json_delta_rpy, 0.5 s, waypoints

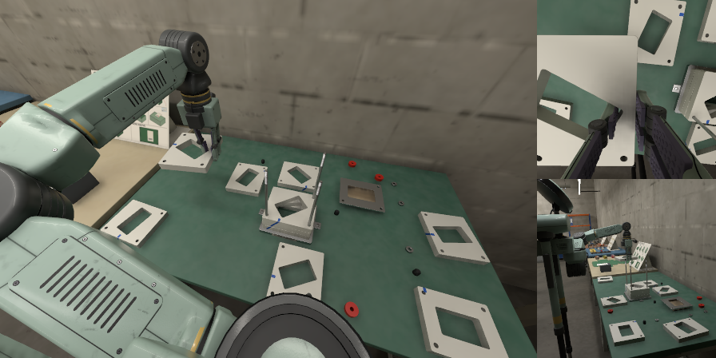R 618 309 229, 1 1 -100, 16 -99 -1, 20. Base. Camera 234 23 571, 67 20 -71, 28 -96 0

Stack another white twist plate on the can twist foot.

{"arm": {"position": {"x": 20.8, "y": -116.3, "z": 61.7}, "rotation": {"roll": -0.5, "pitch": -0.1, "yaw": 40.6}, "grip": 0.00}, "base": {"forward": -0.1, "left": 0.0, "turn_left": 0.0}}
